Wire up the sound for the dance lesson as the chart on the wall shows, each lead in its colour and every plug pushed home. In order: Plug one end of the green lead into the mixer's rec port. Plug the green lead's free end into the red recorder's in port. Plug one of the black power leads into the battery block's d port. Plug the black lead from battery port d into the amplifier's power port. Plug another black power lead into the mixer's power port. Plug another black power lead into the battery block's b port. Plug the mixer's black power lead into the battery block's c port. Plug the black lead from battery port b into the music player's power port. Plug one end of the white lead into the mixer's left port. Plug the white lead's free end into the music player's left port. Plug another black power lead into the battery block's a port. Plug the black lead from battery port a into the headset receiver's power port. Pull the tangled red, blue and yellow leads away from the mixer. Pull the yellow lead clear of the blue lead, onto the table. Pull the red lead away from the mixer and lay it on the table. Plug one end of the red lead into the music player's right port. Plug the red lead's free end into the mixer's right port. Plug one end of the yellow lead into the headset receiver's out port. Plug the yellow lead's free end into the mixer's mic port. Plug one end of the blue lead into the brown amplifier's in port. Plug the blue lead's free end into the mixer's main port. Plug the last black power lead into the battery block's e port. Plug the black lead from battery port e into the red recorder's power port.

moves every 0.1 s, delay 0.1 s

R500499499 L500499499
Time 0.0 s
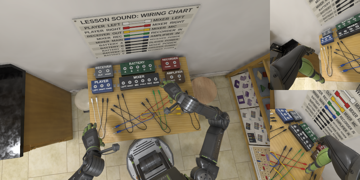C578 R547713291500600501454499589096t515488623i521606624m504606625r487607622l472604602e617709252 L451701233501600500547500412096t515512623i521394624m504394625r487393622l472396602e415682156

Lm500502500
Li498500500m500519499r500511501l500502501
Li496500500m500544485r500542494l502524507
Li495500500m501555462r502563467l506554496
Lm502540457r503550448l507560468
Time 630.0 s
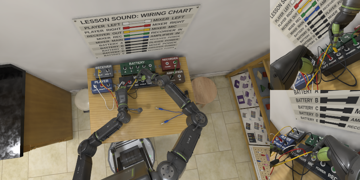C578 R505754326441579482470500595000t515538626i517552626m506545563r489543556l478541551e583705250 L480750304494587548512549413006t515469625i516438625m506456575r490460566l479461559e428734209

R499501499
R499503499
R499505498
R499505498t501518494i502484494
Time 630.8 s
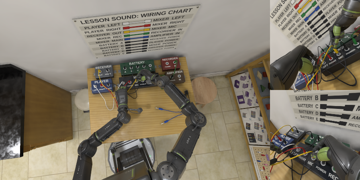C578 R505757326441579482470500595000t515540625i517555626m506545564r490543557l478541552e582706250 L480750303494587548512549413006t515469625i516438625m506456575r490460566l479461559e428734209

R500509498r500499502
R500510497m500500502l500500501
R500512497
R500514497
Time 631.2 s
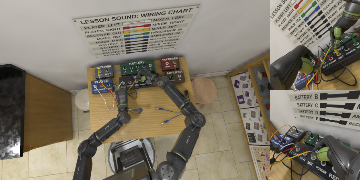C578 R505758326440578482470499595000t515540625i516555626m506544567r490541560l479540554e582707250 L480750303494587548512549414006t515469625i516438625m506456575r490460566l479461559e428734209

R500516497
R499517497
R499513497
R499512496
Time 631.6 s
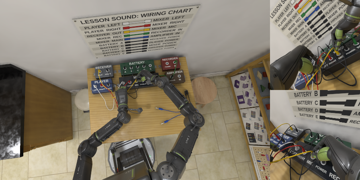C578 R505761327440578482470499595000t515540625i516554626m506544568r490541560l478540554e581709250 L480750304494587548512549413006t515469625i516438625m506456575r490460566l479461559e428734209

R499512496
hold
hold
hold
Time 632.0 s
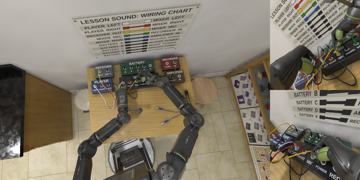C578 R505761327440578483470498596000t515540625i516554626m506544568r490541560l478540554e581709250 L480750303494587548512549414006t515469625i516438625m506456575r490460566l479461559e428734209

R499507496 L497494499499501500500
R499502496t501511496 L494489497499502499500e488493504
R499500497t500506498i501493498m500500502r500500502l501500501 L488488494498503498500e477489505
R499499497t500496499i500503499m500500504r500499503l500500502 L484488490497505497500e471488503
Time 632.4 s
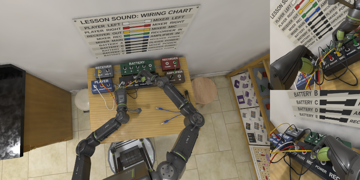C578 R505761327440578482470499595000t515539625i516554626m506544568r490541560l478540554e581709250 L479747303495588548511548413006t515469625i516438625m506456575r490460566l479461559e425732210

R499499496t500490499i499511499m500500506r501498504 L480488488496506496500e468491498
R499497497t501489499i499513499r500499503l500500502 L477489486495507496500e468495494
R503493498t500492500r500500503 L473490484495508495500e465496490
R506489500t500497500i499504500r500500503l500500502 L470490483494509494500
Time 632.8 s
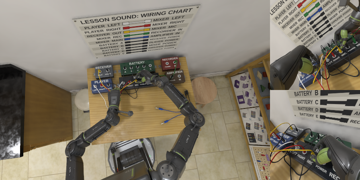C578 R505761326441579482470500595009t515530624i516564625m506544574r490540564l478540557e581708250 L470743298505591542505542409006t515469625i516438625m506456575r490460566l479461559e412729209

R509485502r500501502 L469491482493509495500
R511482502t500504500i500497500l501499502 L469492482493509495500e468495483
R512479498501499498500i500496500 L469493483493510495500
R512477492501497497500t500501500i500498500 L469494483493510495500
